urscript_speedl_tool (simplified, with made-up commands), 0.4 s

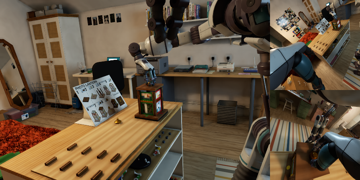R 70 321 1384, 1 100 -1, 51 -2 -86, 30, tips 21 33 153, 34 84 155, 9 82 154. L 95 -4 292, 0 100 0, 59 0 -81, 119, tips 22 14 152, 30 -130 154, 6 -130 154. Base. Camera 568, -2 25 97, 100 8 0

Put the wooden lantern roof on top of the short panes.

right: speedl(in_tool([-0.004, 0.003, 0.006, -0.03, -0.01, 0.07]), a=5)
right: rq_move(223)
right: set_thumb([0.000, 0.000, 0.000])
right: set_index([0.000, 0.000, 0.000])
right: set_middle([0.000, 0.000, 0.000])
left: speedl(in_tool([0.000, 0.000, 0.000, 0.00, 0.00, 0.00]), a=5)
left: rq_move(0)
left: set_thumb([0.000, 0.000, 0.000])
left: set_index([0.000, 0.000, 0.000])
left: set_middle([0.000, 0.000, 0.000])
set_base([0.000, 0.000, 0.000])
